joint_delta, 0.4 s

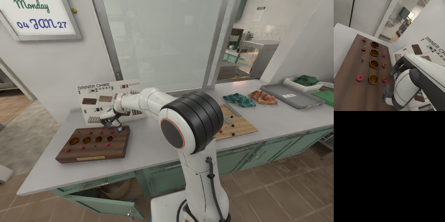R joints -28 14 103 28 35 -64, 575 379 1003, 4 6 -100, 56 82 7, 15, tips 24 40 155, 25 90 157, 9 62 96, -14 59 85, -31 57 77. Torso joints 486. Base. Camera 25 140 1563, 75 -17 -64, -21 -98 0

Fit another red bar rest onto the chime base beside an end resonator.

R583413548485598412513t498492501i498510500m500500509r500499507l500500505 B500500500
